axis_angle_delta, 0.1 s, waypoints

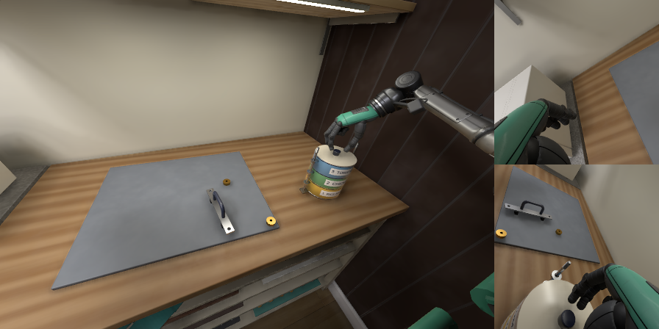R 492 -507 188, 1 4 -100, 58 81 4, 32, tips 15 22 124, 23 68 125, 6 68 126, -10 41 65, -21 40 59. L 418 331 313, 0 0 -100, -98 -17 0, 96, tips 15 12 123, 21 -106 124, 4 -106 125, -13 -107 122, -28 -104 102. Base. Camera 151 -34 460, 74 -32 -59, -36 -93 5

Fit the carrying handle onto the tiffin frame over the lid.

right position: 0.0 3.5 3.0; gripper: 3.0; thumb: 0.0 0.3 0.0; index: 0.0 0.0 0.0; middle: 0.0 0.0 0.0; ring: 0.0 0.0 0.0; little: 0.0 -0.1 0.1
left position: 0.0 0.0 0.0; rotation: -0.24 -0.46 -0.85 0.4
base: 0.0 0.0 0.0
